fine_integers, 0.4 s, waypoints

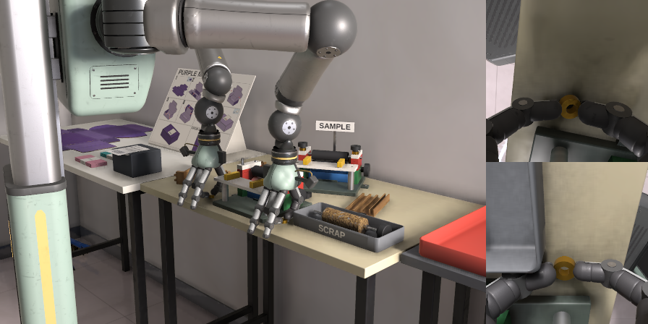R 417 -157 8, -2 -1 -100, -91 -42 2, 13, tips 0 -18 128, 23 88 140, 0 13 130, -23 87 141. L 328 100 10, -3 -1 -100, 88 47 -3, 12, tips 0 18 129, 23 -88 140, 0 -12 130, -23 -87 140. Base. Camera -175 -1300 485, 38 89 -25, 92 -40 -1
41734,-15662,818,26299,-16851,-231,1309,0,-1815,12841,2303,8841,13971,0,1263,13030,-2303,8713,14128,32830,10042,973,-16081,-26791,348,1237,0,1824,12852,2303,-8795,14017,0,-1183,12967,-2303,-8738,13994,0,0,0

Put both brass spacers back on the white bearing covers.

41731,-15679,2337,26288,-16854,-228,0,0,-1480,12704,2303,7974,14461,0,736,12802,-2303,8523,14182,32779,10010,2453,-16216,-26741,491,64,0,1424,12651,2303,-8042,14423,0,-713,12774,-2303,-7747,14473,-56,-18,0
